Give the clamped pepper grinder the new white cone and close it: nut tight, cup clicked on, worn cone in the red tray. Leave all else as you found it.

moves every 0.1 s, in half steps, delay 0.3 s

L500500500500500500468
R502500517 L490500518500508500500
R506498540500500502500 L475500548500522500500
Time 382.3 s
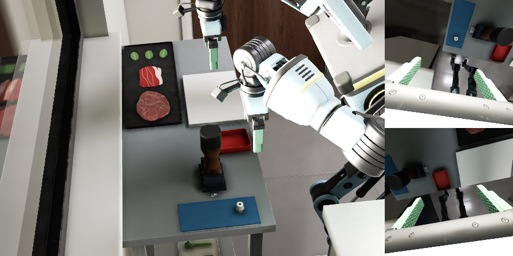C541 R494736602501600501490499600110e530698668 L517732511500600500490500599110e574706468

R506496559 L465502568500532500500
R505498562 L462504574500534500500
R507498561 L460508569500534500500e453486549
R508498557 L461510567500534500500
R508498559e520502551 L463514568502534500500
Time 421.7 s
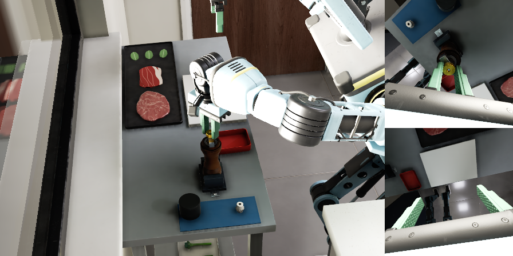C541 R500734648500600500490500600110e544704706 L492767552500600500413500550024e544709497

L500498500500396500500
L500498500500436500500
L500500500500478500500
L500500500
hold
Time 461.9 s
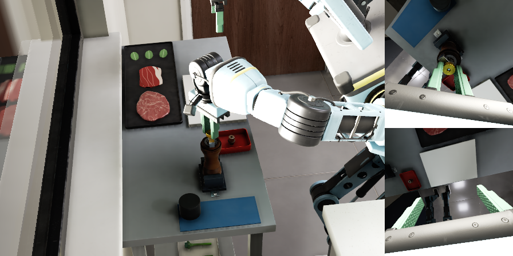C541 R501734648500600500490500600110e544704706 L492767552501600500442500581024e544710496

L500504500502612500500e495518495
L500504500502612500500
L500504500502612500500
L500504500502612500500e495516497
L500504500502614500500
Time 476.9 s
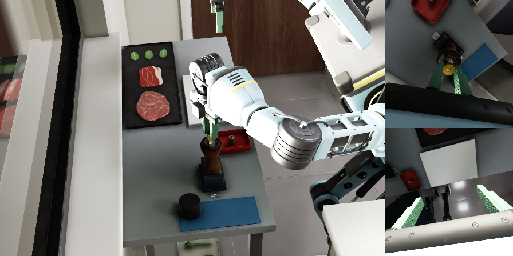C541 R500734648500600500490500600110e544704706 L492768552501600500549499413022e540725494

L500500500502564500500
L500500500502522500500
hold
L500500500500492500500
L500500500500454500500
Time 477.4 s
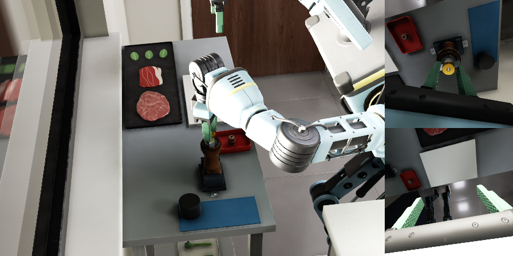C541 R500734648500600500490500600110e544704706 L492768552501600500461500408033e539727494

L500500500500412500500
L500500500500392498500e504486499
L500500500498390498500
L500500500498390500500
L502500500500388500500e504486499
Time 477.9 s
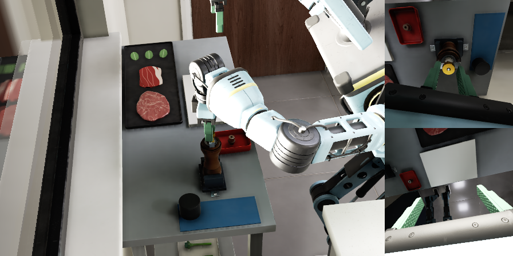C541 R500734648500600500490500600110e544704706 L492768552500600500504500400033e540726494

L500500500500388500500
L500500500498388498500
L500500500500390498500e504486501
L500500500500390500500
L500500500498388500500
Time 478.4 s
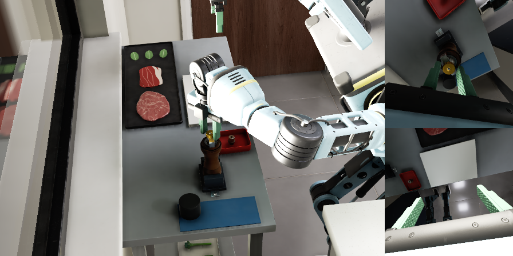C541 R501734648500600500490500600110e544704706 L492768552500600500588500453033e540723494

L500502500498388498500e503488503
L500498500500390498500
L500498500500390500500e506482501
L500500500500388500500
L500500500500388500500e505482503
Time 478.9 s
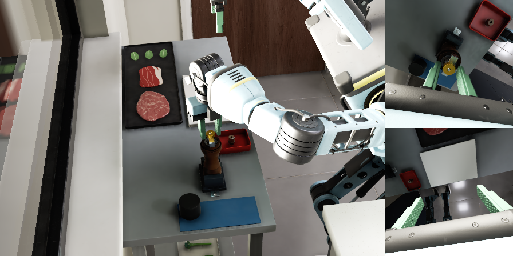C541 R500734648500600500490500600110e544704706 L491768552500600500585500553033e541719494

L500502500498390498500
L500498500500390498500e505480505
L500498500500388500500
L500500500500388500500
L500502500498390500500e507480508
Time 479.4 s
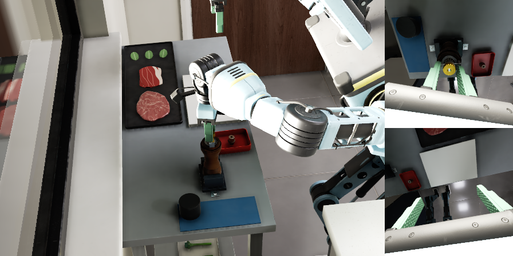C541 R500734648500600500490500600110e544704706 L492768552500600500507500600033e542715495

L500500500498390498500
L500498500500388500500
L500500500500388500500e509476506
L500500500500390500500
L500500500500396500500
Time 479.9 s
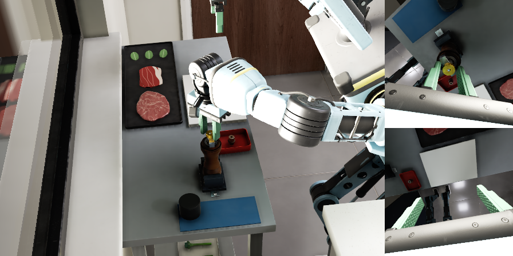C541 R500734648500600500490500600110e544704706 L491768552501600500412501547033e544709497

L500502500500434500500
hold
L500498500500498500500
L500498500500500500467
hold
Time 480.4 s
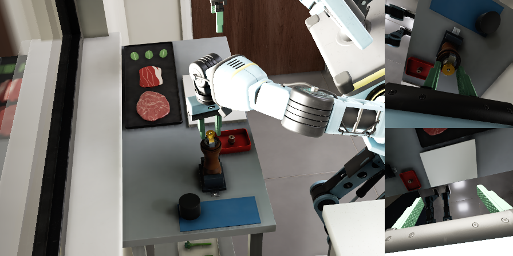C541 R500734648500600500490500600110e544704706 L491768552500600500405500469033e545705498

hold
hold
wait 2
L500500500500548500500e498504500
L500500500500594500500
L500500500500610500500
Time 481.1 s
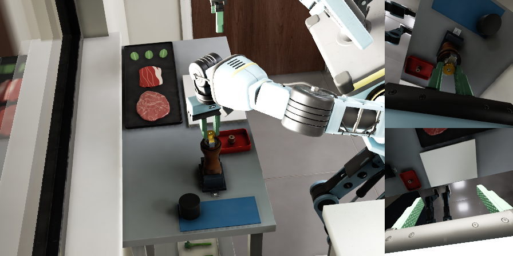C541 R501734648500600500490500600110e544704706 L492768552500600500405500468023e545705498

L500500500502610500500e494520490
L500500500502610500500
L500500500502612502500e495518493
L500500500502612502500
L500500500502612500500e495516495
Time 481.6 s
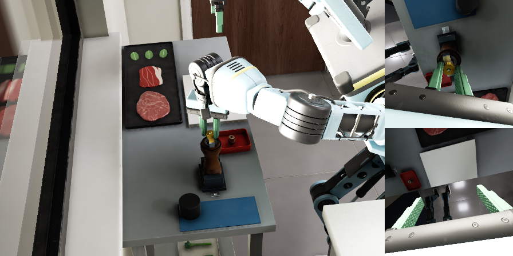C541 R500734648500600500490500600110e544704706 L492768552501600500414501551023e544710496

L500500500502610500500
L500500500502610500500
L500500500502612500500e495520495
L500500500502612500500
L500500500502610500500e497516495
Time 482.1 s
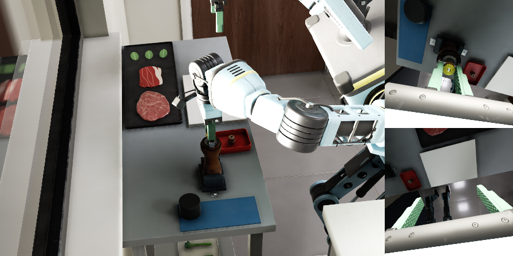C541 R500734648500600500490500600110e544704706 L492768552500600500491500600023e543714495

L500500498500610500500
L500500498500612500500e496512499
L500500498500612500500
L500500498502612500500e497514497
L500500498502610500500
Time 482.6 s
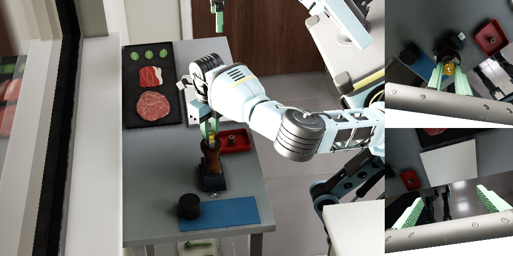C541 R500734648500600500490500600110e544704706 L492768552500600500582500558023e541719494

L500500498500610502500e498510498
L500500498500612502500
L500500500500612502500e498508500
L498500500502612502500
L498500500502612502500
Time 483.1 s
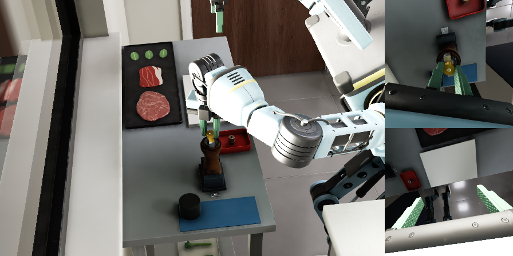C541 R500734648500600500490500600110e544704706 L492768552501600500586499449023e540724494

L498500500502610500500e498510500
L500500500502610500500
L500500500502604502510e498506500
L500500500502566502500
hold
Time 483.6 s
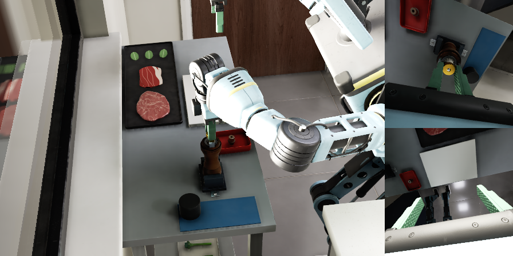C541 R501734648500600500490500600110e544705706 L492768552501600500499500400023e539727494

hold
L500500500500500498500
hold
L500500500500500500500
hold
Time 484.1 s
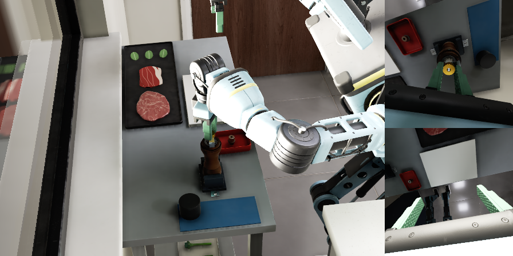C541 R500734648500600500490500600110e544704706 L492768552500600500461500408023e539727493

L500500500500492500500
L500500500500454500500
L500500500500412500500e502490500
L500500500500392500500
L500500500500390498500
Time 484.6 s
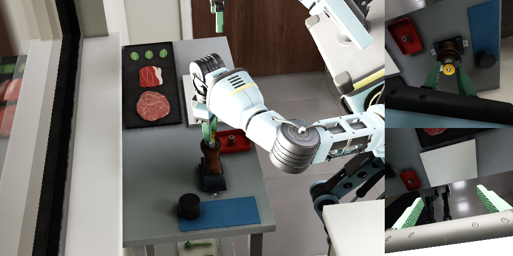C541 R500734648500600500490500600110e544704706 L492768552500600500462500407033e539727494

L500500500500390498500e504484501
L500500500498388498500
L500498500498388500500
L500500500498388500500
L500500500500390500500e504484501
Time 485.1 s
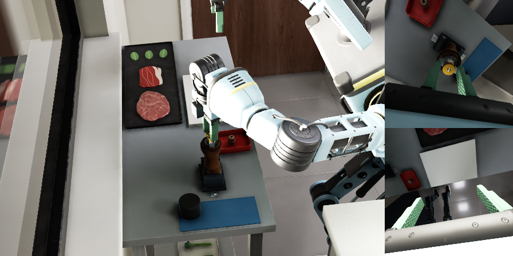C541 R500734648500600500490500600110e544704706 L492768552500600500561500421033e540723494

L500500500500390498500
L500500500500388498500
L500502500498388498500e503486503
L500500500498390500500
L500498500500390500500e506482501
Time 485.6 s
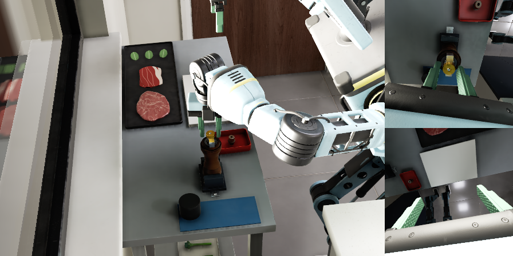C541 R501734648500600500490500600110e544704706 L492768552500600500599500514033e541721494

L500500500500388500500
L500500500500388500500
L500500500498390500500e505480505
L500500500500390498500
L500498502500388500500
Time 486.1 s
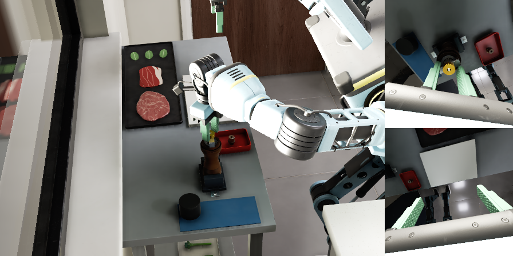C541 R501734648500600500490500600110e544704706 L492768552500600500537500593033e542717494

L500502498500388500500e507480504
L500500500500390500500
L500500500500390498500
L500500500500388498500e507478508
L500500500498388500500
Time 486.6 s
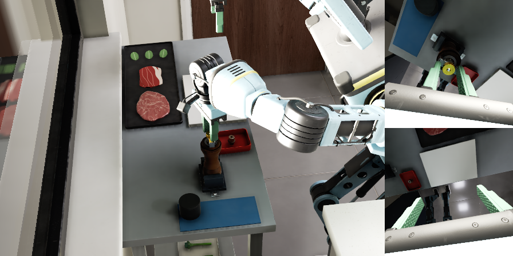C541 R500734648500600500490500600110e544704706 L492768552500600500447500585033e543712495

L500498500498390500500
L500500500500396500500e507482508
L500500500500434500500
hold
hold
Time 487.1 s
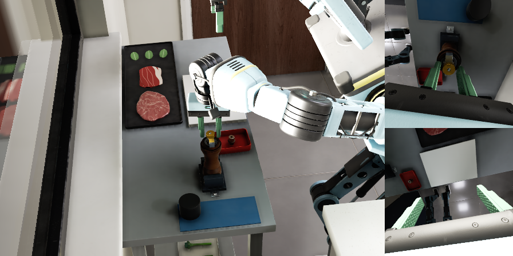C541 R501734648500600500490500600110e544704706 L492768552501600500400501497033e545707498

L498500500500500500467
hold
L500500500
hold
hold
